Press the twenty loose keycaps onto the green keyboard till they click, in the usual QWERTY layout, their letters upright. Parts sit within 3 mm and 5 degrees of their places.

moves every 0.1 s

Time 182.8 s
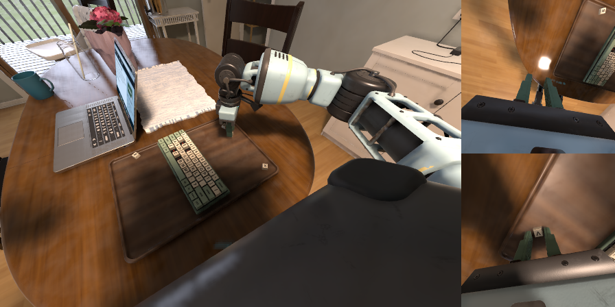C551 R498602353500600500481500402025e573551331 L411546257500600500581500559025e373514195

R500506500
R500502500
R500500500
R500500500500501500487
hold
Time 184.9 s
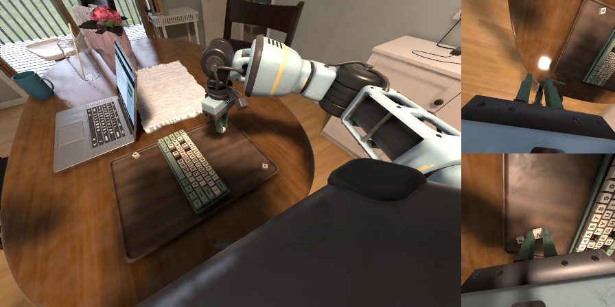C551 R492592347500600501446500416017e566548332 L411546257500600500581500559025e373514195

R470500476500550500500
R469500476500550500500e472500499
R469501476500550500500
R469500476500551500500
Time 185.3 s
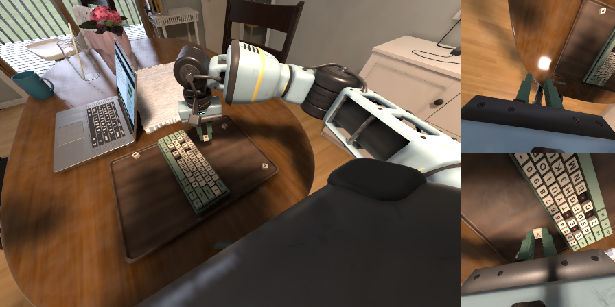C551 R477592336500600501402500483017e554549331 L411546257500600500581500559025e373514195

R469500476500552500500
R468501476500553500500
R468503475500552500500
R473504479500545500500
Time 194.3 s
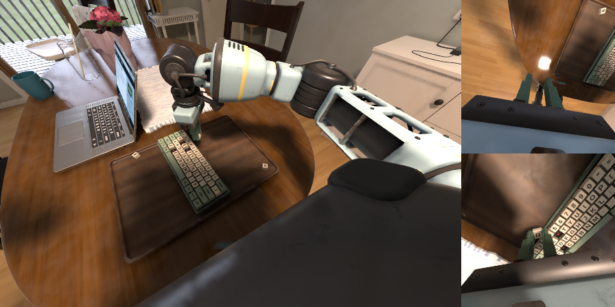C551 R471592339500600501487501401017e547547330 L411545257500600500581500559025e373514195

R481503478500449500500
R485504482500458500500
R489504487500469500500
R494503493500483500500
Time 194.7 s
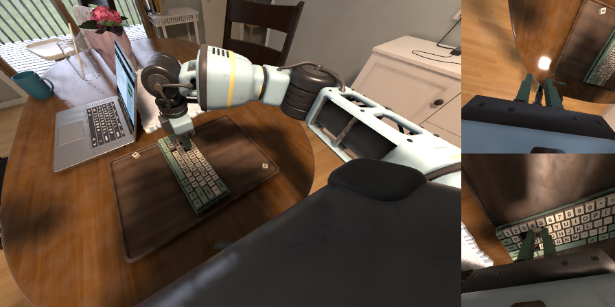C551 R464593330500600501551501414017e541547329 L411546257500600500581500559025e374514195

hold
hold
hold
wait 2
R501500501
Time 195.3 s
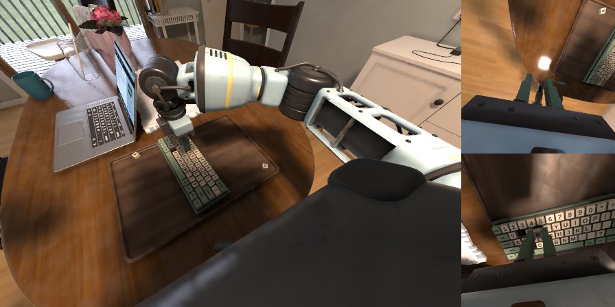C551 R463593329500600501559501419017e541547329 L411545257500600500581500559025e373514195

hold
hold
hold
R500503500
R500506500
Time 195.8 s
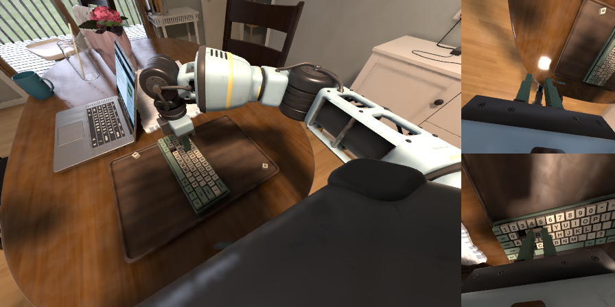C551 R464594329500600501559501419017e541547329 L411545257500600500581500559025e373514195

R500507500
R500505500500500500510
R500503500500500500505
hold
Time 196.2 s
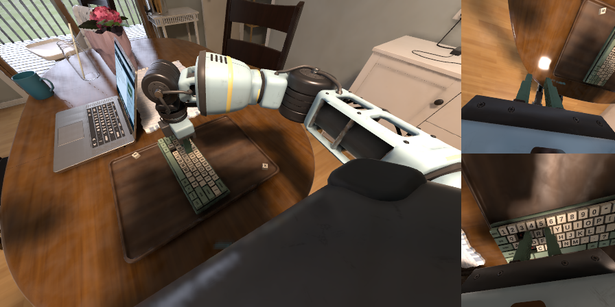C551 R464596329500600501559501419027e541548329 L411545257500600500581500559025e373514195

R501498500
R501496500
hold
hold
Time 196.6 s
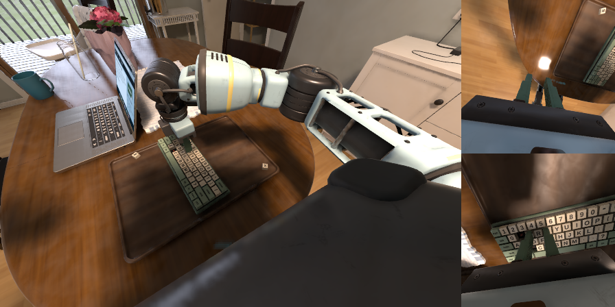C551 R464595329500600501559501419022e541548329 L411545257500600500581500559025e373514195

hold
R500500500500500500485
hold
hold
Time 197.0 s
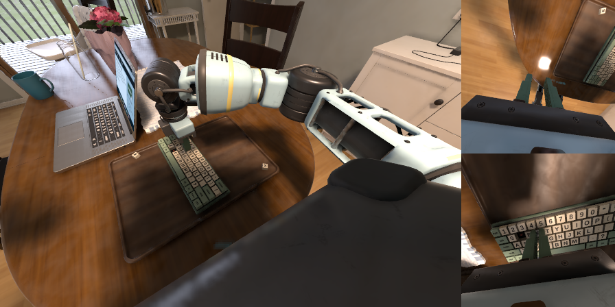C551 R464595329500600501559501419004e541548329 L411545257500600500581500559025e373514195

hold
R500501500
R500504500
R500509499
R500512499
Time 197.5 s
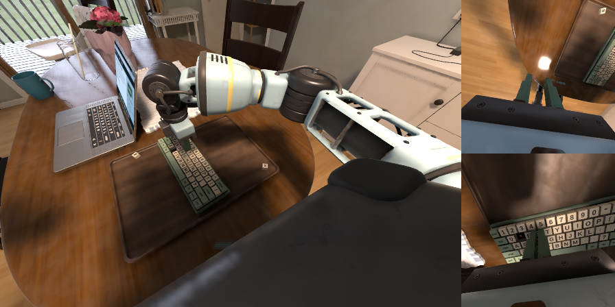C551 R464596329500600501559501419004e541548329 L411545257500600500581500559025e373514195

R500513499
hold
R500513499
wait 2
R500502499499500500522
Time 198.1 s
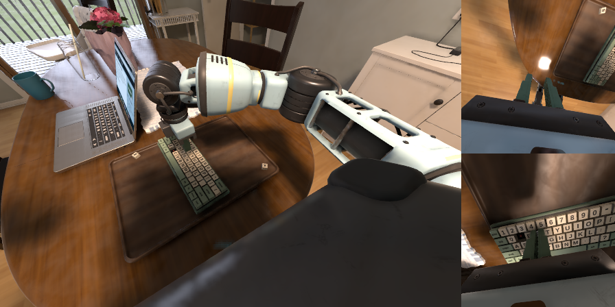C551 R464596330500600502559502419004e541549329 L411546257500600500581500559025e373514195

R502493499
R514489497499504500500
R531490493500510500500e531494507
R551495489500517500500
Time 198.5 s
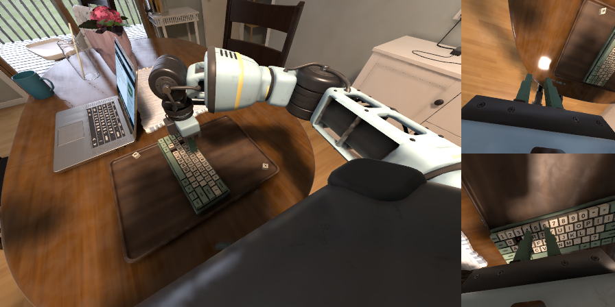C551 R468593328500600500556500417026e548547330 L411546257500600500581500559025e374514195

R566498487500523500500
R573500486499525500500
R574500485499526500500
R574502484500526499500
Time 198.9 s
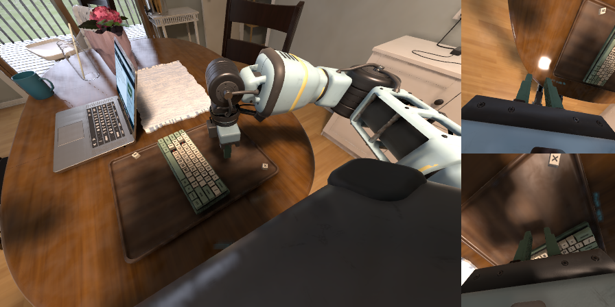C551 R500593322499600500521501402026e577548331 L411545257500600500581500559025e373514195

R571506485500525499500
R559509488500521499500
R543511491499515499500
R523508495499508500500
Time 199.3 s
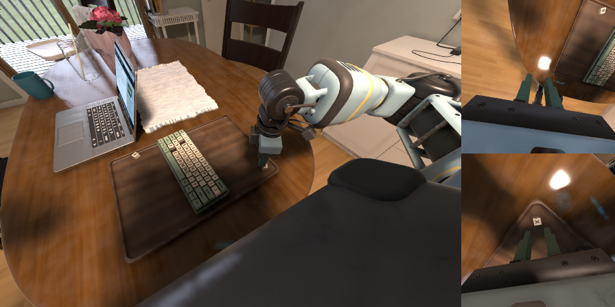C551 R524597317499600501491501400026e602548322 L411545257500600500581500559025e373514195

hold
hold
R500500500500500499500
R500500500
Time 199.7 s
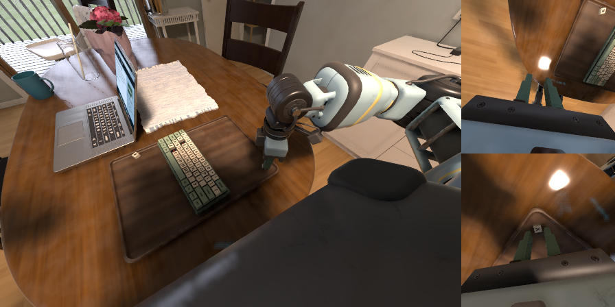C551 R527597316499600500488500401026e604548321 L411546257500600500581500559025e373514195

hold
R500501501
R500507501
R500514500e502502499
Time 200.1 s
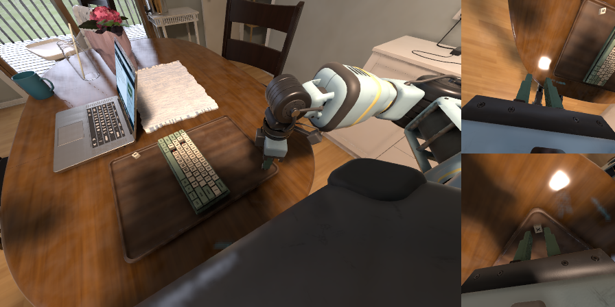C551 R527598317500600500488500401026e604549321 L411545257500600500581500559025e373514195

R500515500
R500511500
R500506500
R500502500
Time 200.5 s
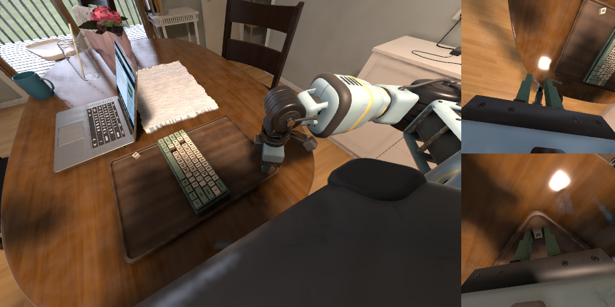C551 R526603317500600500488500401026e604550321 L411546257500600500581500558025e373514195

hold
R500500500500500500487
hold
hold
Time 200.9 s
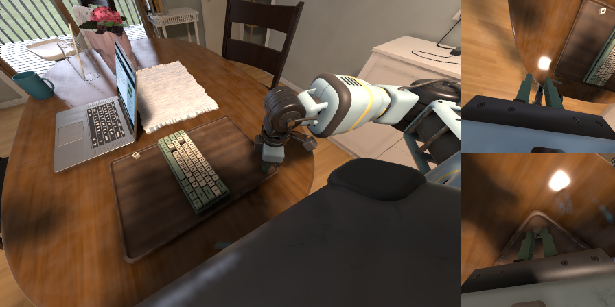C551 R526604317500600500488500401017e604550321 L411546257500600500581500559025e373514195

hold
hold
R500500500500500500493
R500500500500500500504
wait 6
R500488500
R498477500500498500500
R488472502500488500500
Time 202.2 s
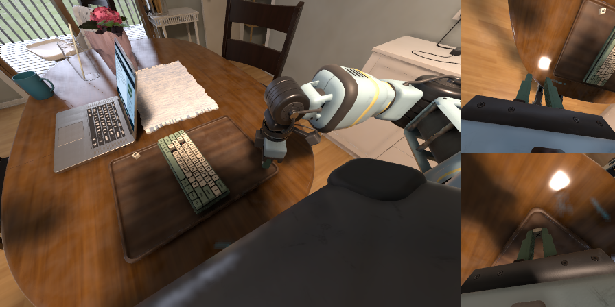C551 R526599317500600500489500401017e604549321 L411546257500600500581500559025e373514195

R475476504500476500500
R459485507500463500500e458497519
R447495509500454500500e447500520
R443500509500450500500e442500517
